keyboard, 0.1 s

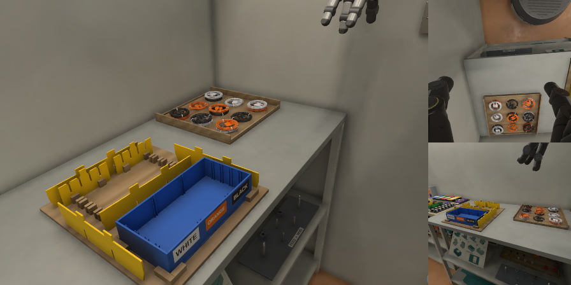R 372 130 856, 0 100 0, -70 0 -72, 152, tips 0 -89 176, 30 124 157, 0 86 179, -30 124 157. Base. Camera 1339, -3 49 87, 100 5 0

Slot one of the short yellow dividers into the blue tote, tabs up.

> a19 f5 s5 e3 x17 thumb 0 3 0 middle 0 -3 0
